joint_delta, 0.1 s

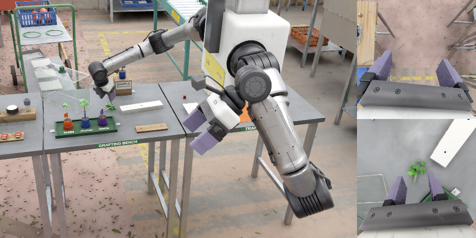R joints 28 58 -47 75 50 -88 -38, 417 -573 92, -26 -31 -92, -76 64 0, 47. L joints -11 56 63 140 -99 106 13, 301 482 527, 70 -1 -71, -9 -99 -7, 94. Torso joints 502. Camera 547 1211 1020, -23 -83 -51, -97 24 5

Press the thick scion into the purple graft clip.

R504472531444530488579500
